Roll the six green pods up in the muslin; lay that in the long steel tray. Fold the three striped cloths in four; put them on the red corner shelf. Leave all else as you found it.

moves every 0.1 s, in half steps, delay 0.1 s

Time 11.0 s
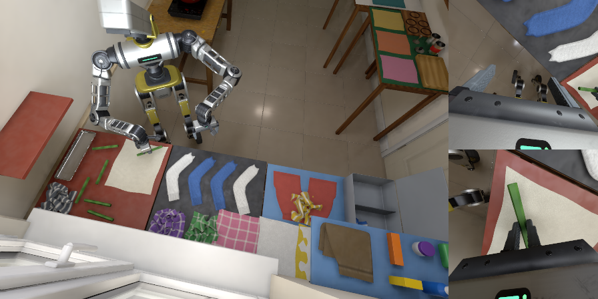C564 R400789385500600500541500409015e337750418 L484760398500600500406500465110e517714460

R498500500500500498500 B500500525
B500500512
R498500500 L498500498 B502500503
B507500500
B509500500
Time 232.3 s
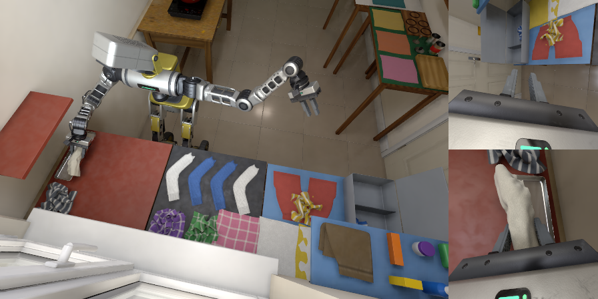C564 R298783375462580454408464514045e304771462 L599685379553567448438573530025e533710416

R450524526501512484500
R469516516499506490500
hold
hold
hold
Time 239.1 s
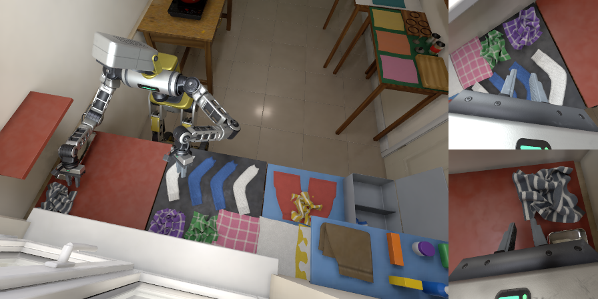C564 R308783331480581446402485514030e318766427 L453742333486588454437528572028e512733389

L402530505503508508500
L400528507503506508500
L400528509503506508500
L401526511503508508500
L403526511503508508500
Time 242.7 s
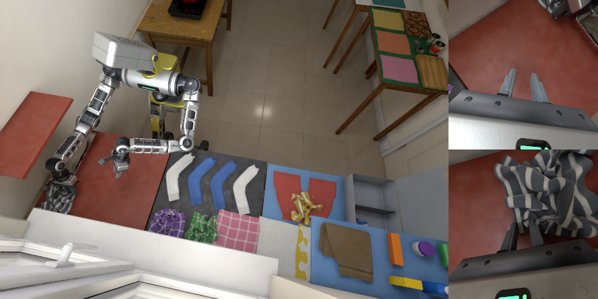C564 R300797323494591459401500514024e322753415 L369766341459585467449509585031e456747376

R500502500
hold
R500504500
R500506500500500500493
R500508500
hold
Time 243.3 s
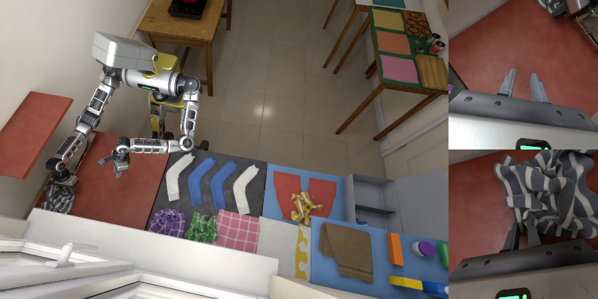C564 R300797323494591458401501514017e322753415 L369766341459585467449509585031e456747376

hold
R500510502502500500497
hold
R500510502502500500496
hold
R500508502502500500497
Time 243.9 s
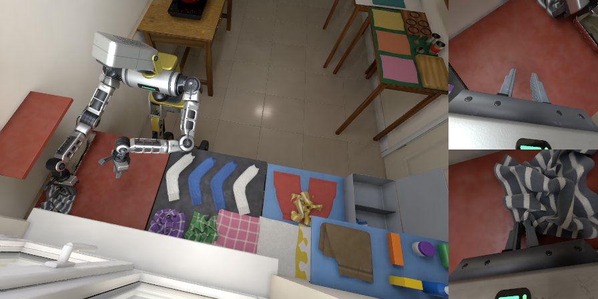C564 R300797323495591458401501514012e322753415 L369766341459585466449509585031e456747376

hold
R500510502
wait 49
R500510502502500500495
R500510502502500500495
hold
hold
hold
hold
hold
hold
R502504502 L514500497502504498500
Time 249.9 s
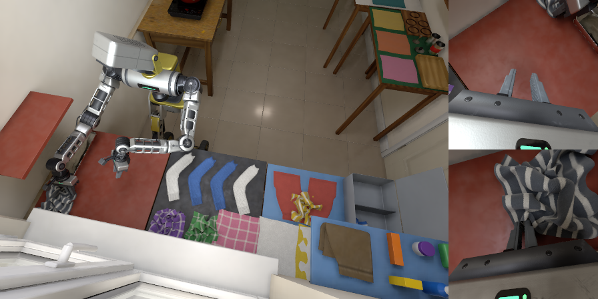C564 R300797323495591458401501514008e322753415 L369766341459585466449509585031e456747376

R508496503500500502500 L532498494502508496500
R516490501498500502500 L550496492502510494500
R522482498 L560496492503512492500
R534484497498496500500 L564496491505514490500e546486495
R546488497498492502500 L564494491505514492500
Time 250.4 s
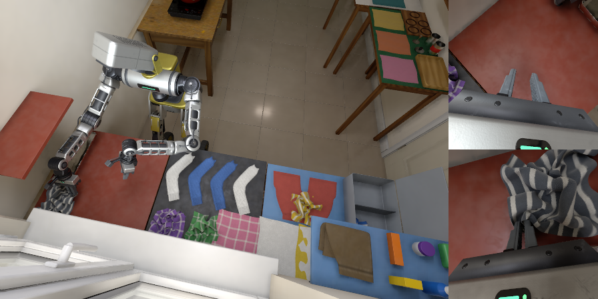C564 R304794323494590457401500514008e323755416 L381765339461588472457509590031e464747375

R554492496498490502500 L564494491505514492500
R560494494498490500500 L563494489505514492497
R562494493498490500500 L563494489505514490500
R562494493498492500500 L566494491503514490500
R562496493498492500500 L566496491503514492500
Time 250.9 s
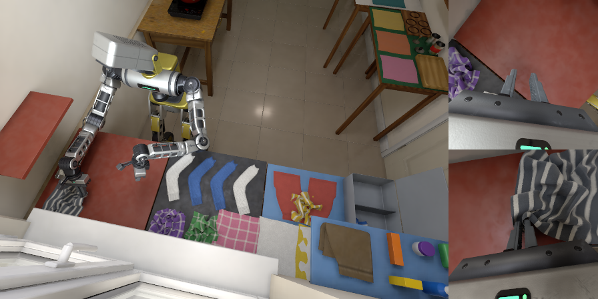C564 R320792321497589455400499505008e326759416 L399763337465592481471508595028e475743375

R560496494498490502500 L563496489505514492500
R562496495498488502500 L563494489505514492500
R562498497498486500500 L564494491505514492500
R564500497500484500500 L566496491503514490500
R562502499500484502500 L563496489503512490500
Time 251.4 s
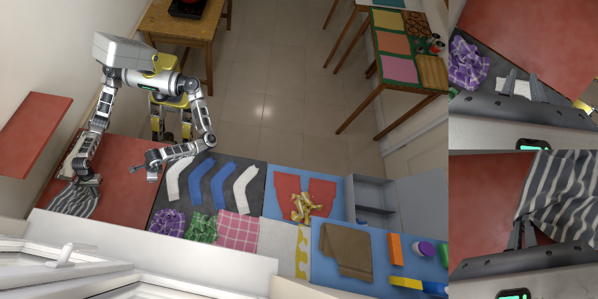C564 R337791320501588453400498494008e332762416 L417762334471595490485506599028e486741377

R562500499500484502500 L550496492504510494500
R562500499500484502500 L532496496504508496500
R562498499500484502500 L516498497
R558500500500484502500
R548500498500488500500 L500500500
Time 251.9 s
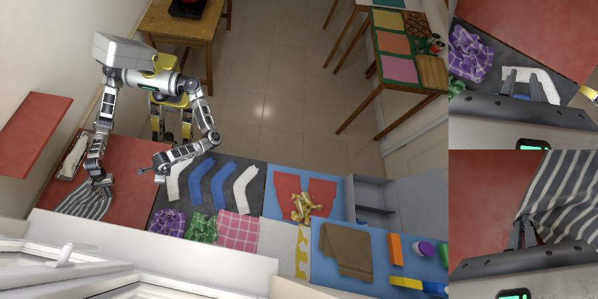C564 R354791320506589454402495479008e338763414 L427761332475597494492504600028e490738378

R532500500500492500500
R516500501
hold
hold
hold
R501502514
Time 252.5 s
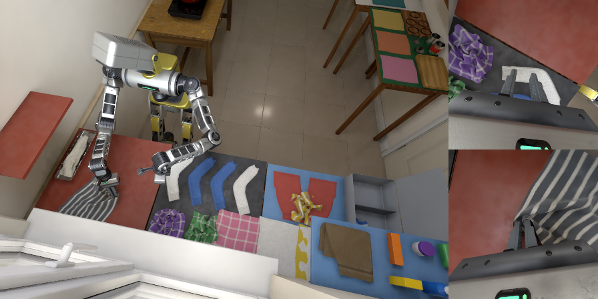C564 R360791320508589454404495473008e341763413 L427761333475597494492504600028e490738378

R502502528502502500500
R503502542504506500500
R504504552506506500500
R504506556506506502500
R504504558506506502500
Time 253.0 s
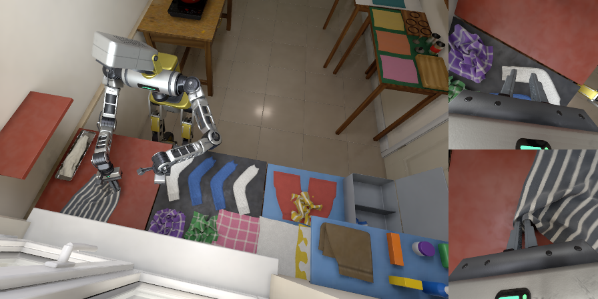C564 R361792330506590457403496477008e339768418 L427761333475597494492504600028e490738378

R506504558506506500500
R508504556506506500500
R512504555506506500500
R516504555506508500500
R518504555508508499500
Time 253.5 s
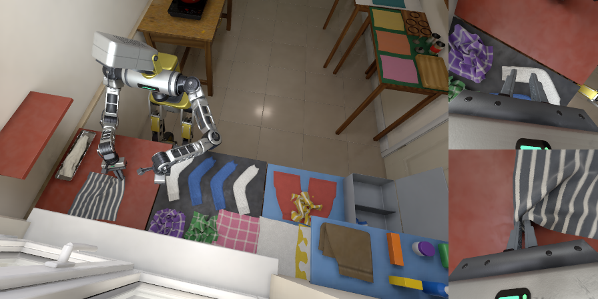C564 R364793346504592461402497483008e338776426 L426761333475597494492504600028e490738378

R522502553510508499500
R526502550512510499500
R530502550512510499500
R534502548510510499500
R535502546510510499500e518508505
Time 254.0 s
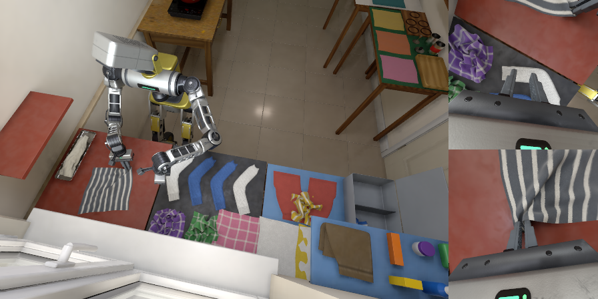C564 R371793361501595469400499491008e341780431 L426761333475597494492504600028e490738378

R539502543512510499500e493494492
R541502541512510499500e466478480
R539502541510510499500e462470475
R541502539510508499500e474472476
R545502535508508497500e490476477
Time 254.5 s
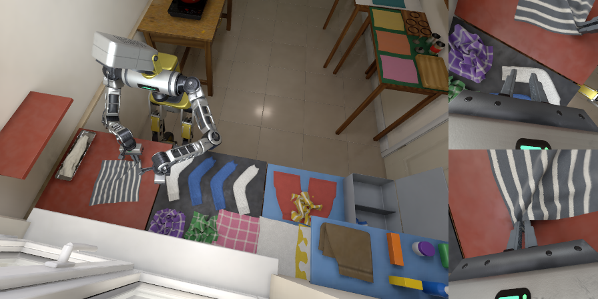C564 R382794373499598478400499501008e338778428 L426761333475597494492504600028e490738378

R546502531508508497500e500480476
R550502526508508499500e512482475
R550502522506508500500e518486477
R539502517504506500500e517490483
R527502514504502498500e511494489
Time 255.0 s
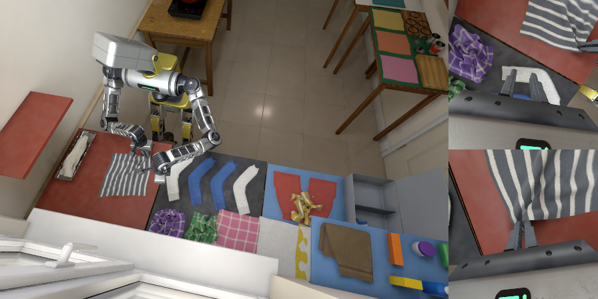C564 R395795380498599485400499509008e339772422 L427761333475597494492504600028e490738378

R515500507502500498500
hold
hold
hold
R504502504498500496500e494500502
R511502509493500492500e486498505
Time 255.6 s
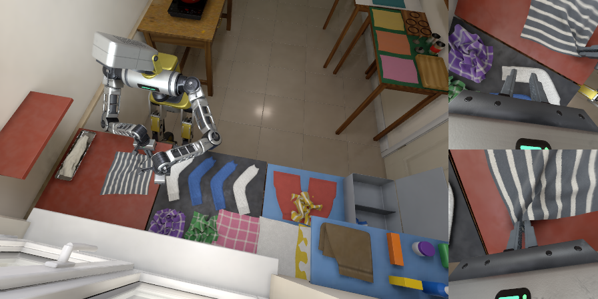C564 R398795382499599485400501509008e341771420 L427761333475597494492504600028e490738377

R517502515489500491500e480498505
R521504518485500489500e476496506
R524504520485500487500e474496506
R524502520487498485500e481504511
R517502515489498489500
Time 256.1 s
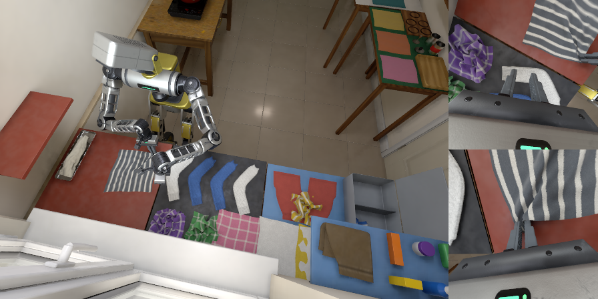C564 R403796386509596474401512508008e335771422 L426761333475597494492504600028e490738378

R511502509491500493506
R506502506
R502500502500500498514
R500498500500500500500
R500494500500500500510
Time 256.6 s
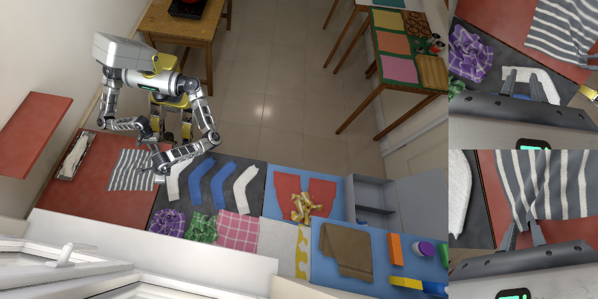C564 R405796388514594469402517507028e334773424 L427761333475597494492504600028e490738378

R500488500
R500486500
hold
hold
hold
